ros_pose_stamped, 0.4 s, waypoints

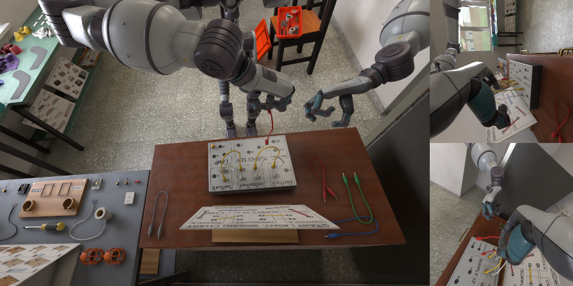R 668 67 327, -1 -1 -100, 11 99 -1, 0, tips 25 49 133, 28 63 135, 9 56 78. L 660 253 203, 74 -39 -55, 42 90 -7, 28, tips 24 -24 134, 24 -92 135, 9 -54 93. Base. Camera 1030 -27 799, -49 -12 -86, 3 99 -16
right_pose: {position: {x: 0.6684, y: 0.0668, z: 0.3269}, orientation: {x: -0.053, y: -0.999, z: 0.003, w: 0.003}}
right_gripper: {position: 0.0000}
right_thumb: {thumb_x: 0.0246, thumb_y: 0.0492, thumb_z: 0.1330}
right_index: {index_x: 0.0281, index_y: 0.0634, index_z: 0.1347}
right_middle: {middle_x: 0.0089, middle_y: 0.0560, middle_z: 0.0784}
left_pose: {position: {x: 0.6602, y: 0.2530, z: 0.2029}, orientation: {x: 0.172, y: 0.863, z: -0.134, w: 0.456}}
left_gripper: {position: 0.0285}
left_thumb: {thumb_x: 0.0241, thumb_y: -0.0243, thumb_z: 0.1336}
left_index: {index_x: 0.0245, index_y: -0.0920, index_z: 0.1350}
left_middle: {middle_x: 0.0089, middle_y: -0.0544, middle_z: 0.0927}
base: {forward: 0.0000, left: 0.0000, turn_left: 0.000}

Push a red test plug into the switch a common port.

right_pose: {position: {x: 0.7073, y: 0.1252, z: 0.3325}, orientation: {x: -0.016, y: -1.000, z: -0.001, w: -0.003}}
right_thumb: {thumb_x: 0.0265, thumb_y: 0.0646, thumb_z: 0.1238}
right_index: {index_x: 0.0310, index_y: 0.0492, index_z: 0.1247}
right_middle: {middle_x: 0.0089, middle_y: 0.0557, middle_z: 0.0783}
left_pose: {position: {x: 0.7096, y: 0.2154, z: 0.1680}, orientation: {x: 0.181, y: 0.862, z: -0.117, w: 0.460}}
left_gripper: {position: 0.0286}
left_thumb: {thumb_x: 0.0239, thumb_y: -0.0238, thumb_z: 0.1341}
left_index: {index_x: 0.0243, index_y: -0.0920, index_z: 0.1349}
left_middle: {middle_x: 0.0089, middle_y: -0.0548, middle_z: 0.0923}
base: {forward: -0.0001, left: 0.0000, turn_left: 0.000}
